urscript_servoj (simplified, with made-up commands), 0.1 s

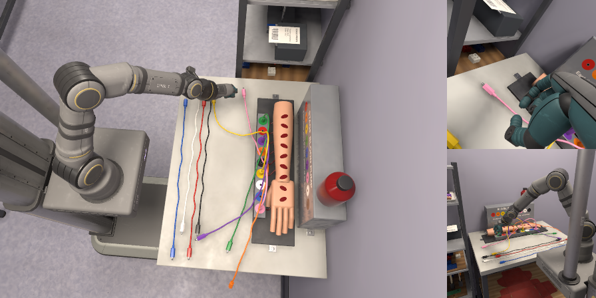R joints -63 24 -23 112 -14 6 47, 435 331 929, -1 19 -98, 97 26 5, 6, tips 15 26 90, 15 53 92, 5 36 63. Torso joints 552. Base. Camera 483 -229 1901, -4 35 -94, 100 8 -1
servoj([-1.1010, 0.4257, -0.4069, 1.9594, -0.2480, 0.0993, 0.8235])
rq_move(237)
set_thumb([0.015, 0.026, 0.090])
set_index([0.015, 0.053, 0.092])
set_middle([0.005, 0.036, 0.063])
set_torso([0.552])
set_base([0.000, 0.000, 0.0000])

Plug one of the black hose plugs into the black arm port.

servoj([-1.2291, 0.5580, -0.4214, 1.9771, -0.0181, -0.0225, 1.0889])
rq_move(236)
set_thumb([0.014, 0.026, 0.090])
set_index([0.015, 0.053, 0.091])
